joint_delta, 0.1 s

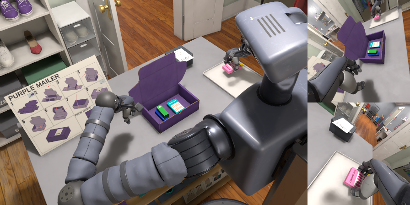R joints 27 58 -34 94 43 -57 31, 571 -395 55, 0 0 -100, 100 -7 0, 49, tips 16 14 124, 21 78 125, 4 79 125, -13 79 122, -28 90 109. L joints 39 68 -39 121 76 -63 -1, 465 243 174, 0 0 -100, -71 70 0, 29, tips 15 -25 125, 21 -69 125, 4 -68 125, -12 -69 122, -28 -71 110. Torso joints 777. Base. Camera -218 448 988, 62 -29 -73, -50 -86 -8

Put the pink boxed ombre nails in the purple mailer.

R531521493519601502372485t500518497i500490499m500494499r500497500l500500500 L501499500499500499500501t500500500i500500500m500500500r500500500 B500500500
